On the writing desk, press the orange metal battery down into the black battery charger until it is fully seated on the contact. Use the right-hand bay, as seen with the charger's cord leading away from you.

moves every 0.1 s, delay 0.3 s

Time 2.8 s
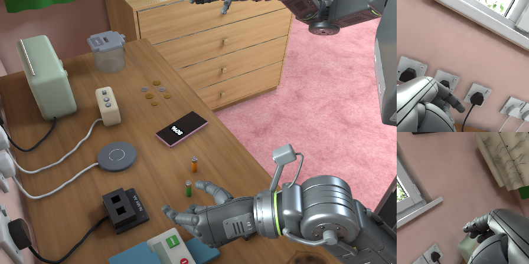C544 R507585450435526429424486564080t513490603i518589604m503590605r489590602l476588586e600622505 L495608329439541568574500567035t513494605i513430606m505463562r492466555l482467550e596639304

L511535559
L519536558498501500500
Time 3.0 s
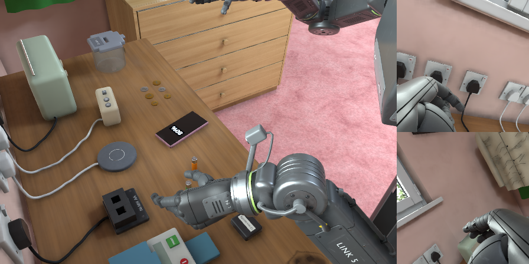C544 R507585450435526429424486564080t513490603i518589604m503590605r489590602l476588586e600622505 L490613340446553565576498565037t513494605i513427605m505463562r492466555l482467550e585636300

L525537555
L530539551499501500500
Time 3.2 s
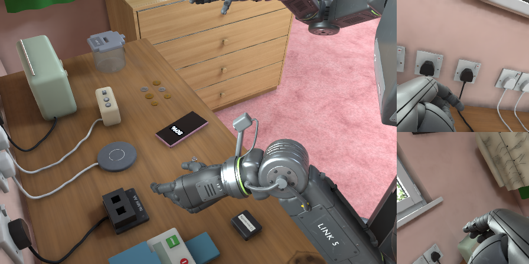C544 R507585450435526429424486564080t513490603i518589604m503590605r489590602l476588586e600622505 L490618348447556564576498564036t513494605i513427605m505463563r492466555l482467550e584637302

L531540546
L531540540
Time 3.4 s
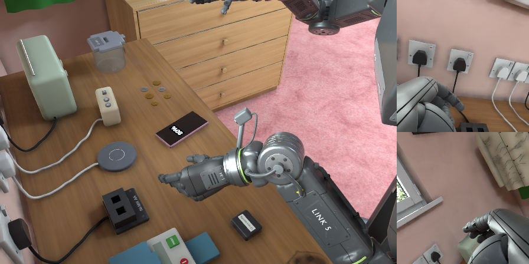C544 R507585450435526429424486564080t513490603i518589604m503590605r489590602l476588586e600622505 L493626360448557563577500564036t513494605i513427605m505463563r492466555l482467550e587643312

L528538532500501500500
L523534525
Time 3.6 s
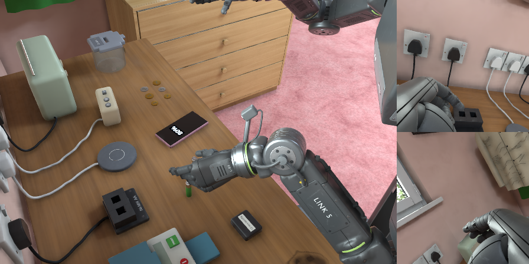C544 R507585450435526429424486564080t513490603i518589604m503590605r489590602l476588586e600622505 L498633368448558563577500564036t513494605i513427605m505463563r492466555l482467550e594647318

L518528517
L513521511
